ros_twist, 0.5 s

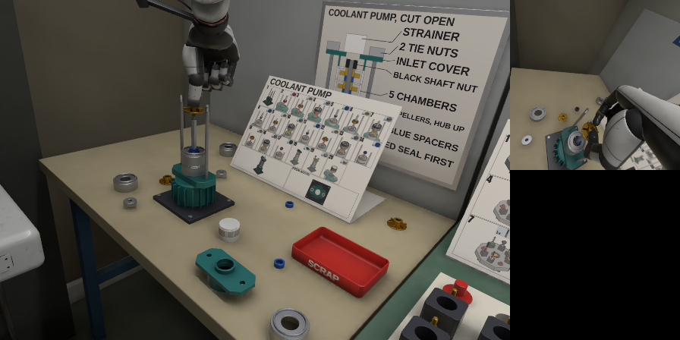R 535 -83 244, -6 6 -100, 72 69 0, 5, tips 25 47 155, 26 82 158, 10 64 90, -14 61 80, -32 59 72. Base. Camera 46 -711 457, 68 61 -41, 69 -72 7

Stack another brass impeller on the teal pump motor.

twist: {linear: {x: 0.003, y: 0.000, z: -0.058}, angular: {x: 0.00, y: 0.00, z: -0.02}}
gripper: {position: 0.000}
thumb: {thumb_x: 0.000, thumb_y: 0.000, thumb_z: 0.000}
index: {index_x: 0.000, index_y: 0.000, index_z: 0.000}
middle: {middle_x: 0.000, middle_y: 0.000, middle_z: 0.000}
ring: {ring_x: 0.000, ring_y: 0.000, ring_z: 0.000}
little: {little_x: 0.000, little_y: 0.000, little_z: 0.000}
cmd_vel: {linear: {x: 0.000, y: 0.000}, angular: {z: 0.000}}
